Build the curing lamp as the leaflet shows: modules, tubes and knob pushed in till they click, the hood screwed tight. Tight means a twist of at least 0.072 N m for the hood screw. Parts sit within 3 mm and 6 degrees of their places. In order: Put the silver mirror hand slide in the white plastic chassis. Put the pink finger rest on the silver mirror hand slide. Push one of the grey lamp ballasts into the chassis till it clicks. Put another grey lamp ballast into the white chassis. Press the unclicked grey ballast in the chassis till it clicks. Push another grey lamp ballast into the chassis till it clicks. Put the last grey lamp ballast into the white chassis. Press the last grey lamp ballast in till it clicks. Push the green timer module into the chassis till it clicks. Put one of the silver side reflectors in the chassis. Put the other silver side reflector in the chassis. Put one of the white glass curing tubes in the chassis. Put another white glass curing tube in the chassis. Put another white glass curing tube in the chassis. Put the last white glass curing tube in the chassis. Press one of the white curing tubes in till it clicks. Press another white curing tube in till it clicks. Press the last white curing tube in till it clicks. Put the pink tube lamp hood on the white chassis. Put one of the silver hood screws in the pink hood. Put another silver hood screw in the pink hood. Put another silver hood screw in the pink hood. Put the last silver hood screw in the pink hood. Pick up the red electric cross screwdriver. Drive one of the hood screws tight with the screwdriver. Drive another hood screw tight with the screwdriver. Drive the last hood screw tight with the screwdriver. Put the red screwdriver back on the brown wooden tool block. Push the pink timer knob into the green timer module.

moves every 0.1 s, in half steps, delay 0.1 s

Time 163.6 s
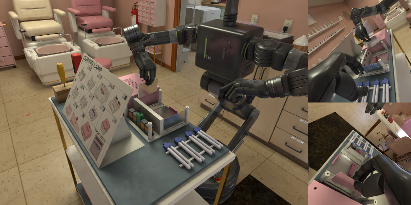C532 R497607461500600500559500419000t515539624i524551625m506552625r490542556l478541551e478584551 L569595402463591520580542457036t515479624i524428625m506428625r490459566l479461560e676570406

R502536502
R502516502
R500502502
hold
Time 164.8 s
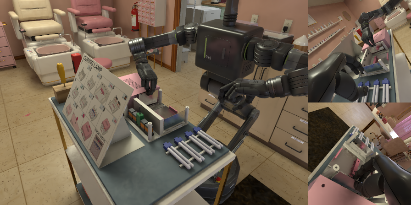C532 R498619463494599487555493417000t515539624i524551625m506552625r490542556l478541551e479592561 L569595403463591520580542457036t515479624i524428625m506428625r490459566l479461560e676570406

R500508500
R500506500
R502502500
R502498500
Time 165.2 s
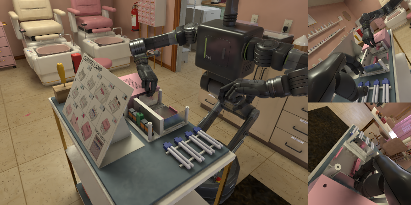C532 R498620462494599487555493417000t515539624i524551625m506552625r490542556l478541551e479593561 L569595402463591520580542457036t515479624i524428625m506428625r490459566l479461560e676570406

R502498498498500500500
R502498498t503516494i497491496
R504498498
hold
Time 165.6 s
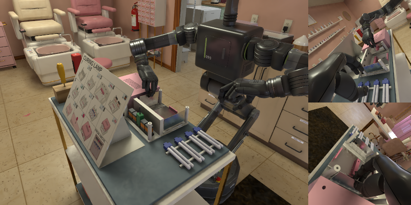C532 R499620461494599487555492417000t515539624i524550625m506552625r490542556l478541551e479593561 L569595402463591520580542457036t515479624i524428625m506428625r490459566l479461560e676570406

hold
R500500504
R498502506
R497504508
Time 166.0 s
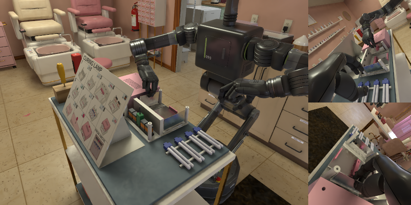C532 R499621461494599487555492417000t515539624i524551625m506552625r490542556l478541551e479593561 L569595402463591520580542457036t515479624i524428625m506428625r490459566l479461560e676570406

R499504506502500498500
R500504504502500496500
R502504502502500494500
R500504502504500494500
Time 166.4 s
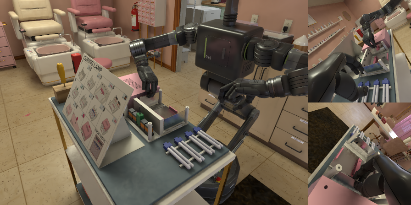C532 R499622462496599488555492417000t515539624i524551625m506552625r490542556l478541551e480594561 L569595402463591520580542457036t515479624i524428625m506428625r490459566l479461560e676570406

R498502502504500494500
R496504500505500492500
R494504498505500492500
R494504498504498494500
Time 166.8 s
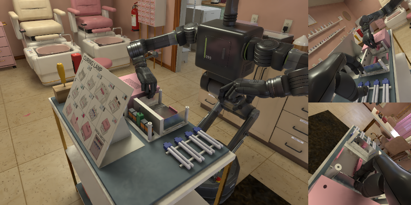C532 R498623461502600492554492417000t515539624i524551625m506552625r490542556l478541551e480594559 L569595402463591520580542457036t515479624i524428625m506428625r490459566l479461560e676570406

hold
hold
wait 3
R500498504
R499498506
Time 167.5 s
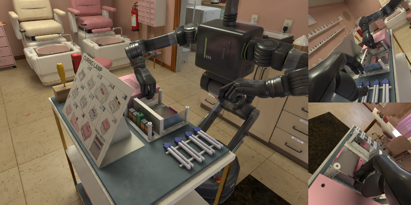C532 R498623461503600493555493417000t515539624i524551625m506552625r490542556l478541551e480594558 L569595402463591520580542457036t515479624i524428625m506428625r490459566l479461560e676570406

hold
hold
hold
Rt502508497i498495498m500496498 L494508505492520499500t501497500i500502500m500501500
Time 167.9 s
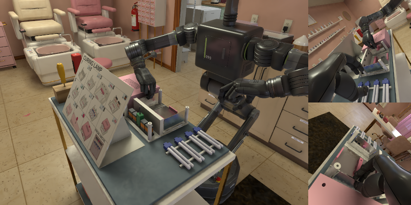C532 R498623462503600493555493417000t515539624i524551625m506552625r490542556l478541551e480594559 L569595402463591520580542457036t515479624i524428625m506428625r490459566l479461560e676570406

Rt501500500i500499500m500499500 L487518509484542499500t501493499i499504499m500504499r500500498l500500498
Rt500499500i500501500m500501500 L483524509482554498500t500499500i500501500m500501500r500501500l500500499
R500500502t500499500i500502500m500502500 L483524509480554498500i500499500
R502500500t500499500i500503500m500503500 L485524511480554498500r500500501l500500501
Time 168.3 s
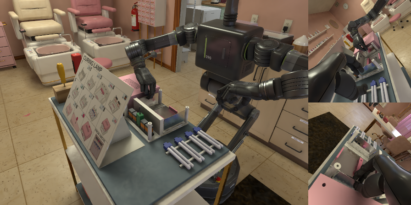C532 R498623461503600493555493417001t515537624i524552626m506553625r490542556l478541551e480594559 L567599403469593521564536432030t515475624i524431625m506430625r490460566l479461559e664575399

Rt500497500i500503500m500503500 L485524513480556498500
Rt500494500i500508500m500507500r500500503l500500502 L485524511480556498500
R500494502r500499504l500499503 L485524511480556498500e428514478
R500478504t500493501r500497504l501498506 L485524511480554498500e429508482
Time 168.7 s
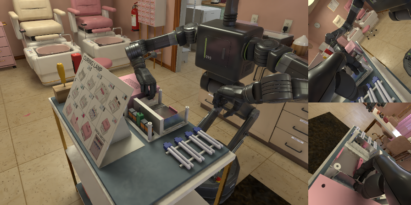C532 R498623461503600493555493417009t515535624i524558625m506559625r490542558l478541552e480594558 L564605405478596518532525408033t515477624i524429625m506429625r490460566l478461560e649579393

R497458508500502498500t500494501r500499505 L485524513480554498500e425504484
R496446528496506498500r500499504l500500503 L487524513480554496500
R494446552490510495500t500502500r500500504l500500502 L487524511480556498500
R487450577485516493500r500500502l500500502 L487522513480554498500
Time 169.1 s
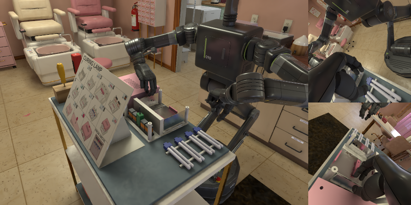C532 R498617463503600492554492416018t515529625i524561626m506561625r490540563l479540557e479592560 L562610406484598513499513401033t515477624i524429625m506429625r490460566l478461560e638580391

R486456593483520493500t500503500r500500502e516486622 L487524513480554498500
R486460599483520493500e527480633 L487524513480554498500e440498499
R486460599481520490500 L485524511480554498500e444484499
R484460597481520490500 L487526511480554498500e450472500
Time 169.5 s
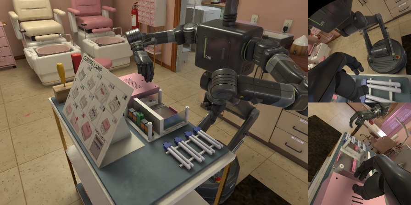C532 R495607480506598480542479412015t515532625i524561626m506561625r490540566l479540559e482589583 L559615408488599504460499408033t515477624i524429625m506429625r490460566l478461560e625581390

R484460597483520491500 L487526511480554498500e452468502
R486462591485518491500 L489524511482552498500e460462503
R489466583485518493500 L491520507484546499500e466464503
R490470569486516495500 L496512504490530499500e480476502
